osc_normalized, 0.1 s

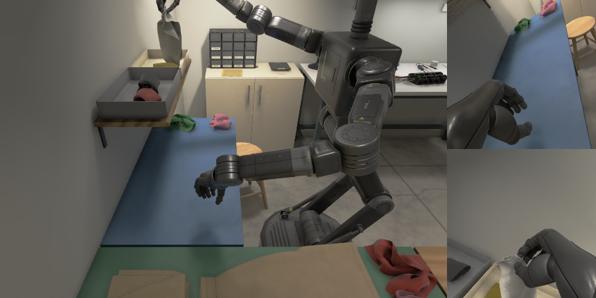R 706 -232 1390, 26 54 -80, 93 9 36, 1, tips 17 43 121, 21 59 125, 4 59 124, -13 55 122, -27 58 110. L 504 364 913, 2 -4 -100, -50 86 -5, 25, tips 15 -27 124, 21 -66 126, 4 -67 125, -13 -67 122, -27 -69 109. Base. Camera 480 1033 1538, -1 -84 -55, -100 1 0

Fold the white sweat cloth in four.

[0.000, 0.000, 0.000, 0.000, 0.000, 0.000, 1.00, 0.000, 0.000, 0.000, 0.000, 0.000, 0.000, 0.000, 0.000, 0.000, 0.000, 0.000, 0.000, 0.000, 0.000, 0.000, 0.000, 0.000, 0.000, 0.000, 0.000, 0.000, 0.49, 0.000, 0.000, 0.000, 0.000, 0.000, 0.000, 0.000, 0.000, 0.000, 0.000, 0.000, 0.000, 0.000, 0.000, 0.000, 0.000, 0.000, 0.000]
